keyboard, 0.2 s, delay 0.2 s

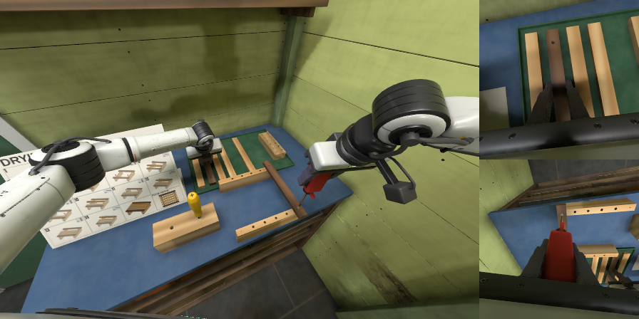R 192 342 266, -4 94 34, -99 0 -12, 42. L -157 533 521, -15 90 41, 94 -1 35, 27. Base. Head 5 45. Camera 1357, 0 71 71, 100 0 0

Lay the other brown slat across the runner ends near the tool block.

R> x10 L> d2 r41 s4 x27
